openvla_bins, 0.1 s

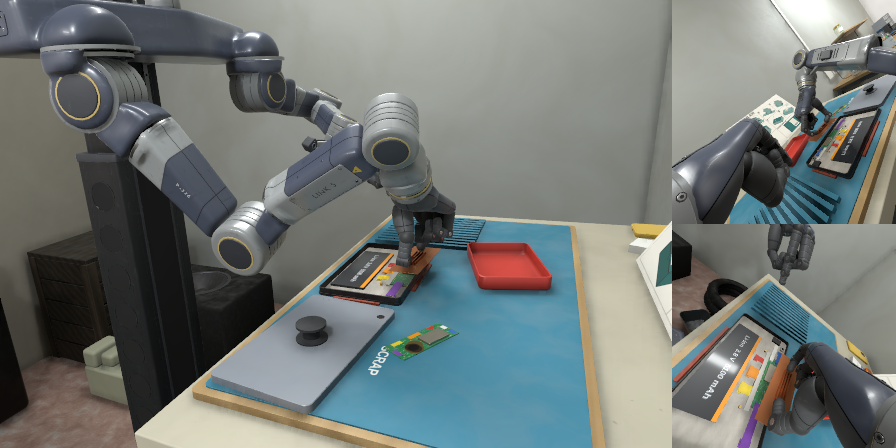R 120 54 705, 8 95 30, 47 -30 83, 27, tips 17 18 107, 16 77 108, 6 44 65, -10 42 58, -22 41 53. L 101 -64 877, 31 90 -31, -31 41 86, 0, tips 21 -44 80, 17 -48 124, 6 -44 75, -10 -40 66, -22 -39 60. Base. Camera 1140, -5 -96 -28

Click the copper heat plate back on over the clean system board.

125 130 132 128 123 127 32 128 129 127 128 128 128 128 128 128 128 128 128 128 128 128 128 128 128 128 128 128 0 128 128 128 128 128 128 128 128 128 128 128 128 128 128 128 128 128 128
